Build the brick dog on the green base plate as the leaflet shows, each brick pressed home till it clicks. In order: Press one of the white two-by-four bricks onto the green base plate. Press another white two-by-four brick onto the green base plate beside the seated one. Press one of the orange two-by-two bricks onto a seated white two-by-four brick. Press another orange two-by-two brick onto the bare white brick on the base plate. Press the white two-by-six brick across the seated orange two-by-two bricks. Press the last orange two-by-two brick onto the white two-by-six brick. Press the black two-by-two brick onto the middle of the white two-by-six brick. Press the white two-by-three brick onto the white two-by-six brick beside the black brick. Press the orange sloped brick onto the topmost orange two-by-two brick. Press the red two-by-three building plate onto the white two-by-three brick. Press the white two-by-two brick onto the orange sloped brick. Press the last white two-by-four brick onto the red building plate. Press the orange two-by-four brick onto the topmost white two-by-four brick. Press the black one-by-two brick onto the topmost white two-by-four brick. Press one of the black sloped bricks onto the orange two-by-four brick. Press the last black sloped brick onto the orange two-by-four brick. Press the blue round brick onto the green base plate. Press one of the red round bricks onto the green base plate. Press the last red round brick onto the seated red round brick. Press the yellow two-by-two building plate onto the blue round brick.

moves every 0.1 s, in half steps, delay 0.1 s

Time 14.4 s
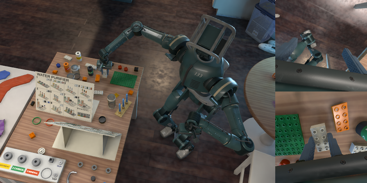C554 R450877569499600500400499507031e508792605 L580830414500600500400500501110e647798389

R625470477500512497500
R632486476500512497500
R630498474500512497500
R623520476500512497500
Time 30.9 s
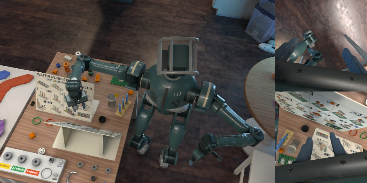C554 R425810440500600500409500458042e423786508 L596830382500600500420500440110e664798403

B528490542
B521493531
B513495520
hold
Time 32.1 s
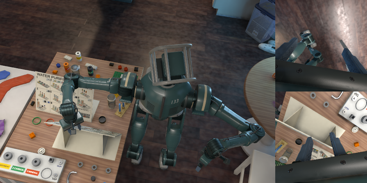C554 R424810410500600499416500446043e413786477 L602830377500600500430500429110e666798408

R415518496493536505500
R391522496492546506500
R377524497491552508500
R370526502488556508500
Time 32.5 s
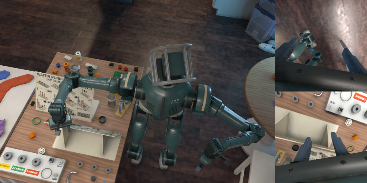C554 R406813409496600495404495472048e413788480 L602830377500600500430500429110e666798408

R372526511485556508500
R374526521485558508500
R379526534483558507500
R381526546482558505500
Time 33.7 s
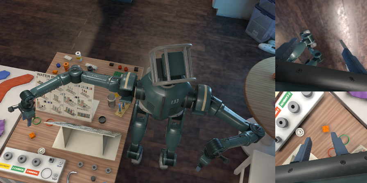C554 R342842438475594479433499574048e416793494 L602830377500600500430500429110e666798408

R491630508
R497626500
R500602500499500501500
R501572501
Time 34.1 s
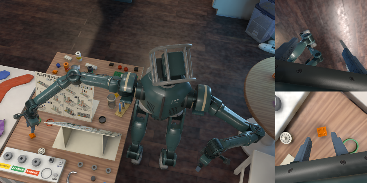C554 R340869439474594478435500576048e415793490 L602830377500600500430500429110e666798408

R501538501
hold
hold
hold
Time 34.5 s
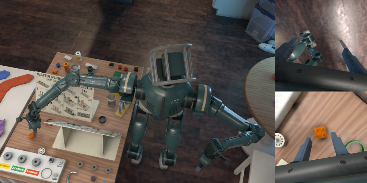C554 R340876439474594477435500576048e414793485 L602830377500600500430500429110e666798408

hold
R497516495500502500500
R492534491503504500500
R488542489
R488540489501500501500
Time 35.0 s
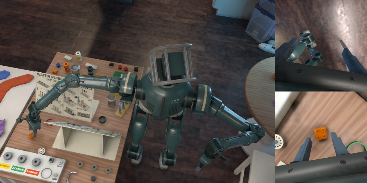C554 R340879438474594478436500577048e413793481 L602830377500600500430500429110e666798408

R491524495
R497510497
R500500500
hold
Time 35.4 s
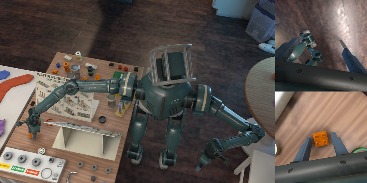C554 R338885437473594479436499577048e413796473 L602830377500600500430500429110e666798408

hold
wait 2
R501500501
R500500503
hold
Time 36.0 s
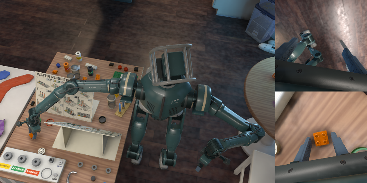C554 R338885437473594479436499577048e413795474 L602830377500600500430500429110e666798408

hold
hold
R500500500499500499460
R500500500499500499460
R500500500500500500460
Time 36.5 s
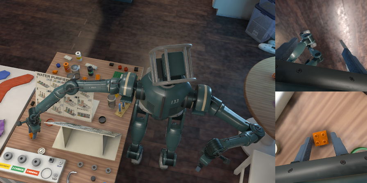C554 R338885437474594478436500577042e413796474 L602830377500600500430500429110e666798408

R501500499500500500463
hold
hold
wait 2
R500476500
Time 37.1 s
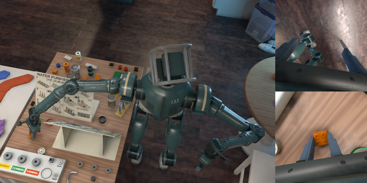C554 R338885437474594478436500577031e413796474 L602830377500600500430500429110e666798408

R500444500
R501406499
R505382497e508486569
R512372489501498499500e509488553 Le503494500
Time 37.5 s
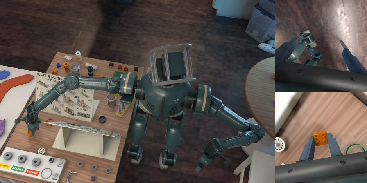C554 R338874437474594478436500577031e413793482 L602830377500600500430500429110e666798408

R523370477504494498500
R542382462508490497500
R559392443510488495500
R575416428512484492500
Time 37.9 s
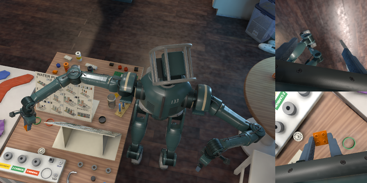C554 R342850434475594479435499576031e415791491 L602830377500600500430500429110e666797408

R589434419512480492500
R602446419514478491500
R611448430514478491500
R617448444514478491500
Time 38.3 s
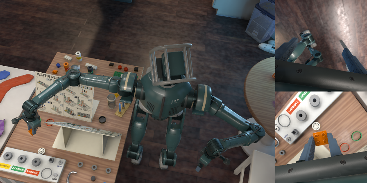C554 R361832417482597485425496566031e414789485 L602830377500600500430500429110e666797408

R622450459512478489500
R629450473513478488500
R632452487513478488500
R633452495511478488500
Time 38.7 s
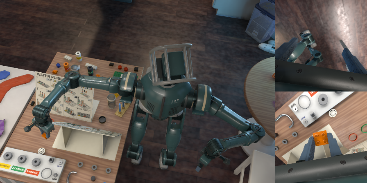C554 R386821408490599492415495553031e413788480 L602830377500600500430500429110e666797408

R626454503511480488500
R604464504509484490500
R578474503507488490500
R543488500
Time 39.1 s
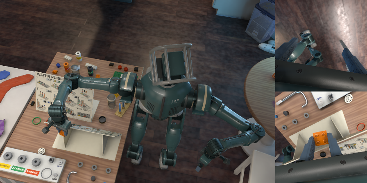C554 R411811408496600499409497540031e413787477 L602830377500600500430500429110e666797408

R516496501
hold
hold
hold
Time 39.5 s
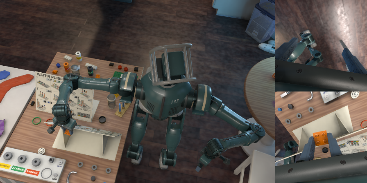C554 R416809408500600500407500538031e413786476 L602830377500600500430500429110e666797408

hold
R499502499
R500502497
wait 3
B498501499
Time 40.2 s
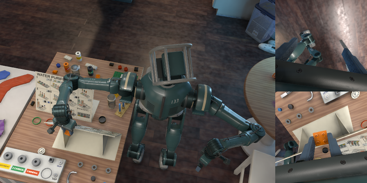C554 R416810408500600500407500538031e413786475 L602830377500600500430500429110e666797408

B493505495
B485511490
B477518485
B469524481
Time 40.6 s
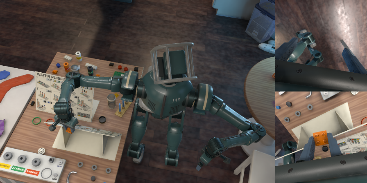C554 R418810414500600500408500540031e415786480 L603830379500600500428501430110e668797409

B464528477
B459532473
B455535471
B452537469
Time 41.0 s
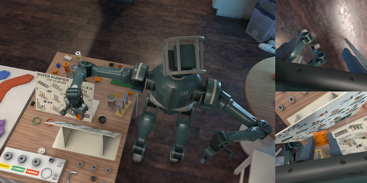C554 R428810433500600500411500545031e430786500 L610830387500600500424500434110e677797413

B451538468
B451539468
B452538469
B455535471
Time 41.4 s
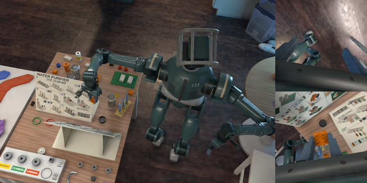C554 R446810465500600500416500554031e452786528 L623830401500600500418500443110e691797418

B459532473
B464528476
B471523481
B477518485
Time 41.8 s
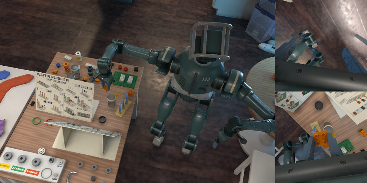C554 R462809487499600500420500560031e474786551 L633830409500600500414500449110e703797422

B484512490
B492506495
hold
hold
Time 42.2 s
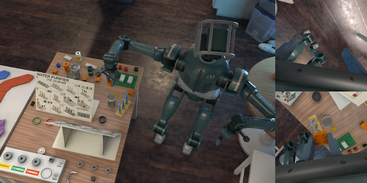C554 R468809494499600500422500562031e483786559 L637830412500600500413500451110e708797423

hold
hold
hold
hold
hold
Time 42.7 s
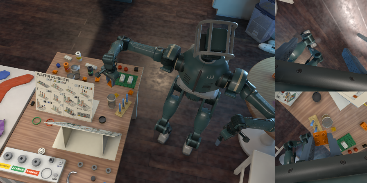C554 R467810493499600500422500562031e483786559 L637830412500600500413500451110e708797423

B497499503
B491497507
B485495512
B480493516
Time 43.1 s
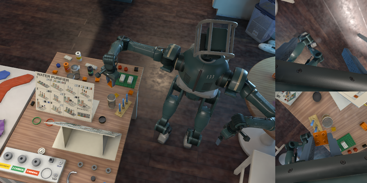C554 R468810493500600500421500561031e483786559 L638830414500600500413500450110e709797426

B475492521
B469490525
B464488529
B459486533
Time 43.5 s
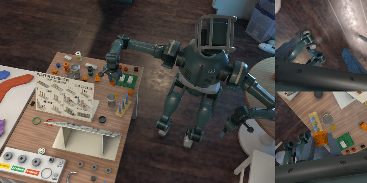C554 R471810496500600500417500556031e482786562 L647830428500600500417500445110e715797442

B455484537
B451483541
B447481544
B443480546
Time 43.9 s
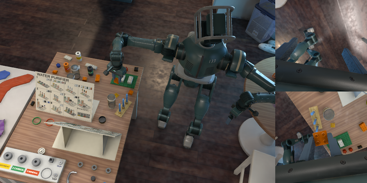C554 R477810501500600500411500546031e480786568 L659830453500600500424500436110e725797473

B440478549
B437477552
B435476554
B433475556
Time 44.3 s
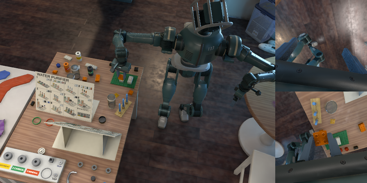C554 R484810508500600500406500533031e477786575 L671830487500600500434500425110e733797516

B431475557
B429474558
B429474559
B428473560
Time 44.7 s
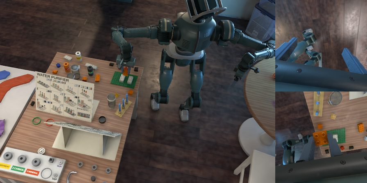C554 R490809518499600500401500517031e472786582 L678830528500600500447500415110e734797566

B428473559
B429474558
B430474558
B430474558
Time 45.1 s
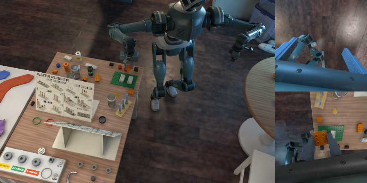C554 R494809529500600500400500499031e466786589 L677830572500600500463500407110e727797619

B432475556
B434476555
B437477552
B440478550
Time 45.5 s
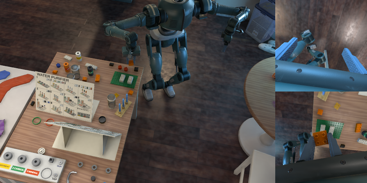C554 R496809538500600500401500485031e459786594 L671830607500600500477500403110e711797667

B443480547
B446481544
B450482541
B454484538
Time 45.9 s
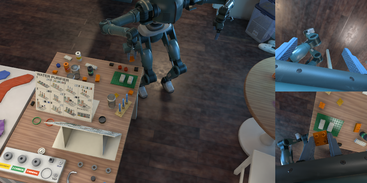C554 R497809548500600500405500470031e452786598 L660830644500600500492500400110e692797705

B459486534
B464488530
B469489525
B474491521
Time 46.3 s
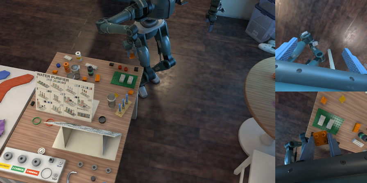C554 R497809555500600499408500461031e447786599 L649830665500600500502500400110e675797730

B479493517
B484496513
B490497508
hold
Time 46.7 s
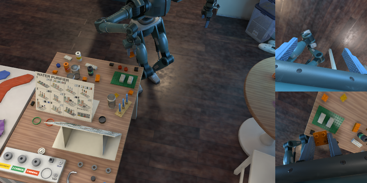C554 R497809558500600499410500457031e444786600 L644830675500600500506500400110e665797743

hold
hold
hold
hold
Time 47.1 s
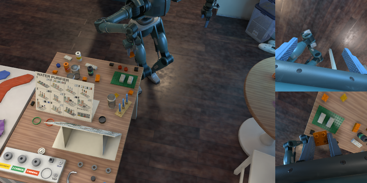C554 R497810558500600500410500456031e444786600 L643830675500600500506500400110e664797744

hold
hold
R499524501497506500500
R500552503493516502500
R499586504487526502500
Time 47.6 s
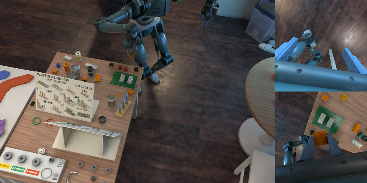C554 R497811558500600499409499458031e443787601 L643830675500600500506500400110e664797744

R499608504483532501500
R497624506482536500500
R497626506480538498500
R497628506480538495500
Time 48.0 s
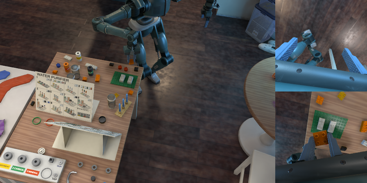C554 R496832559497599488402494479031e438789607 L643830675500600500506500400110e664797744

R499628507480538495500
R499624507480536495500
R499618507481534494500
R499596507484528494500
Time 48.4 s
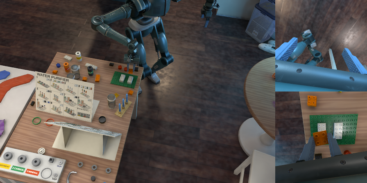C554 R496856560494597476400495504031e436789609 L643830675500600500506500400110e664797744

R499568504487520494500
R499536501493512496500
R500512500
hold
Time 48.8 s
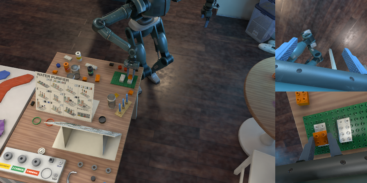C554 R495875561493594467403500522031e438791607 L643830675500600500506500400110e664797744

hold
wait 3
R500498497
hold
hold
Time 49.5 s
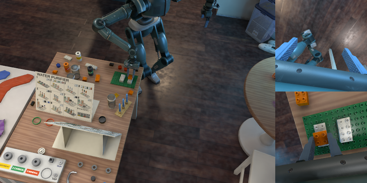C554 R496875561493594467403500523031e438791607 L643830675500600500506500400110e664797744

hold
R500504497497500503500
R500508494497500506500
R498510496
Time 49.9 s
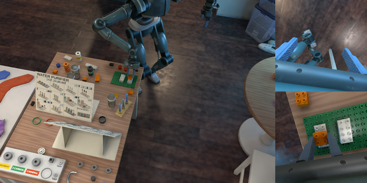C554 R496875560491594466403499523031e438791606 L643830675500600500506500400110e664797744

R499508499
R499508501
R500510500
R500510500
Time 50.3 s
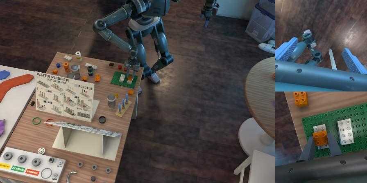C554 R495877560490593466403498523031e440792605 L643830675500600500506500400110e664797744

R500510500
R500514500
R500518500
hold
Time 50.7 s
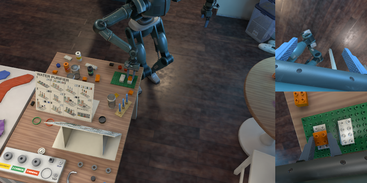C554 R495878560490593465403498523031e440792605 L643830676500600500506500400110e664797744

hold
R499516501
R499518501504500498500
R499520501
hold
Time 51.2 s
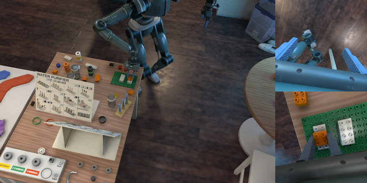C554 R495878560490593466403499523031e440792605 L643830676500600500506500400110e664797744

hold
R499512501503500500511
R499506501
R501500499
hold
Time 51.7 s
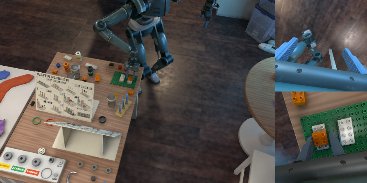C554 R495879560490594467403498523042e440792605 L643830675500600500506500400110e664797744

hold
hold
R500500500
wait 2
R500476500500500500506
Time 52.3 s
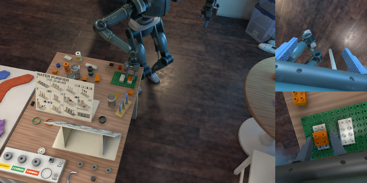C554 R495878560490594467403498523042e440792605 L643830675500600500506500400110e664797744

R501452499501494501500
R514442491506470508500
R526450483511444515500
R535472475514426520500
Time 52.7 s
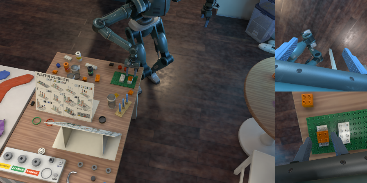C554 R497869559492594468401494509048e438791606 L643830676500600500506500400110e664797744

R538492472516418525500
R538506472517414523500
R537510474514414520500e538504464 Le501500501
R532512473514412518500
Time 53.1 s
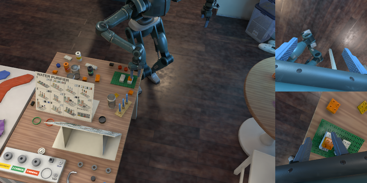C554 R505868553493597476415482451048e444793600 L643830675500600500506500400110e664797744

R528510472514412518500
R518514473515412516500
R510512471514412515500
R500510470512412511500
